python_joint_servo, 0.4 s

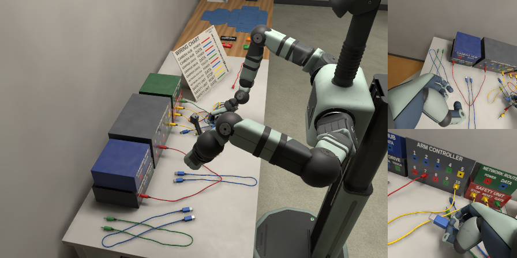R joints 111 19 2 110 -27 33 -7, 511 -166 846, 10 51 -86, 98 -18 1, 0, tips 14 30 91, 16 44 92, 6 37 53, -9 36 47. L joints 149 63 45 90 68 -42 0, 478 315 1151, -11 -84 -53, -64 -35 69, 15, tips 14 -20 90, 14 -58 92, 5 -36 62, -8 -34 55. Torso joints 762. Base. Camera 330 1032 1867, 17 -74 -65, -98 -22 -1
right.servo_j([1.942, 0.337, 0.027, 1.913, -0.474, 0.579, -0.127])
right.gripper.move(0.000)
right.move_thumb(0.014, 0.030, 0.091)
right.move_index(0.016, 0.044, 0.092)
right.move_middle(0.006, 0.037, 0.053)
right.move_ring(-0.009, 0.036, 0.047)
left.servo_j([2.598, 1.104, 0.786, 1.578, 1.186, -0.727, 0.007])
left.gripper.move(0.015)
left.move_thumb(0.014, -0.020, 0.090)
left.move_index(0.014, -0.058, 0.092)
left.move_middle(0.005, -0.036, 0.062)
left.move_ring(-0.008, -0.034, 0.055)
torso.move(0.762)
base.move(0.000, 0.000, 0.000)

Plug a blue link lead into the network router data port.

right.servo_j([2.023, 0.387, 0.070, 1.955, -0.281, 0.681, 0.143])
right.move_thumb(0.015, 0.039, 0.085)
right.move_index(0.018, 0.034, 0.086)
left.move_middle(0.005, -0.037, 0.062)
left.move_ring(-0.008, -0.033, 0.055)
